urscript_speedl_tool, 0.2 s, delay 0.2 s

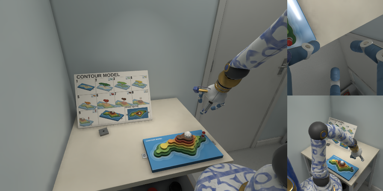R 302 367 593, -8 89 45, 59 -32 74, 58, tips 0 -37 146, 32 18 147, -32 19 147. Base. Camera 529, 0 46 89, 100 -1 0

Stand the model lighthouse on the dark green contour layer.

speedl(in_tool([0.000, 0.000, 0.000, 0.00, 0.00, 0.00]), a=5)
rq_move(151)
set_thumb([0.000, 0.000, 0.000])
set_index([0.000, 0.000, 0.000])
set_middle([0.000, 0.000, 0.000])
set_base([0.000, 0.000, 0.00])
